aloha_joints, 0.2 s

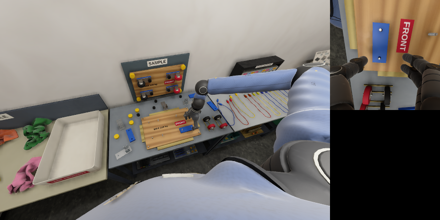R joints 77 59 -104 124 -71 -21 148, 540 -328 84, 2 0 -100, 100 7 2, 85, tips 0 -55 177, 15 53 178, -15 53 178. Torso joints 856. Camera 129 -24 864, 60 -13 -79, -22 -98 0
[1.338, 1.036, -1.823, 2.156, -1.242, -0.370, 2.577, 0.56, 0.000, -0.055, 0.177, 0.015, 0.053, 0.178, -0.015, 0.053, 0.178, 0.856]

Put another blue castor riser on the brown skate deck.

[1.378, 1.087, -1.826, 2.101, -1.240, -0.314, 2.459, 0.86, 0.000, -0.079, 0.177, 0.015, 0.078, 0.178, -0.015, 0.078, 0.178, 0.856]
